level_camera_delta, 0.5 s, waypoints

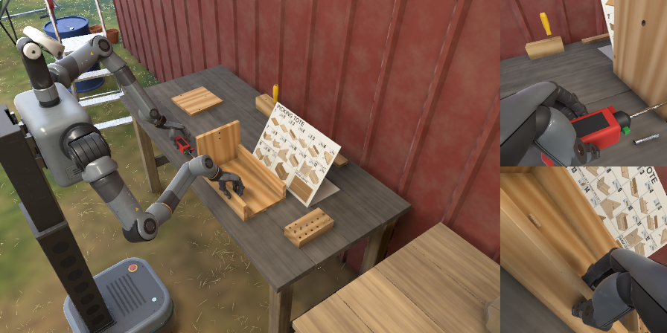R -94 1192 1198, 15 97 -21, 81 0 59, 11, tips 17 32 123, 25 60 125, 6 60 124, -14 60 121. L -347 1196 1549, 25 89 -37, -82 -1 -57, 35, tips 18 -20 123, 26 -72 125, 6 -72 125, -15 -72 121. Base. Camera 2048, -1 66 76, 100 1 0

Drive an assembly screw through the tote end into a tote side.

R500500501500500500490t510549469i497468483m500482491r500493498 L503499495500500500485t508447473i497532488m500519493r499506499 B500500500
